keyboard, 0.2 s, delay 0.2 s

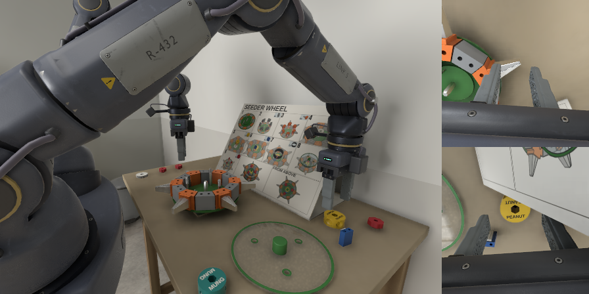R 266 236 436, 0 100 0, 85 0 53, 65. L -131 186 654, 0 100 0, -8 0 100, 36. Base. Camera 300, 0 24 97, 100 2 0

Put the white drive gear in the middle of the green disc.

L> a46 f13 w26 q1 z29
